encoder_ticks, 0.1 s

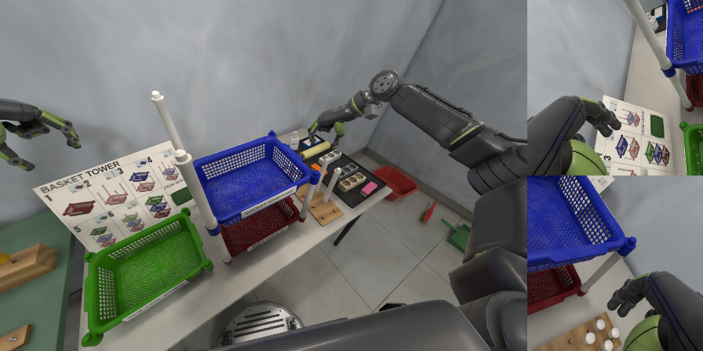R joints 84 58 -73 79 107 -70 -35, 550 -300 328, -1 2 -100, 59 81 1, 50, tips 15 14 124, 24 79 126, 6 80 125, -10 40 66, -21 39 60. L joints 87 73 -53 95 100 -88 -10, 458 373 457, -1 0 -100, -82 57 1, 65, tips 15 -7 124, 24 -87 125, 6 -87 125, -10 -40 66, -22 -39 59. Torso joints 464. Base. Head -10 47. Camera 102 -14 693, 67 -12 -73, -17 -98 0
3006,2711,1213,2952,3263,1252,1646,50,15,14,124,24,79,126,6,80,125,-10,40,66,-21,39,60,3042,2878,1443,3127,3185,1042,1930,65,15,-7,124,24,-87,125,6,-87,125,-10,-40,66,-22,-39,59,464,0,0,2048,1934,2583

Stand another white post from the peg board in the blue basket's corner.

2964,2690,1219,2840,3263,1269,1560,51,15,13,125,24,79,126,6,80,125,-10,40,66,-21,39,60,3042,2879,1442,3127,3185,1042,1929,65,15,-7,124,25,-87,125,6,-87,125,-10,-40,66,-21,-39,59,464,0,0,2048,1934,2583
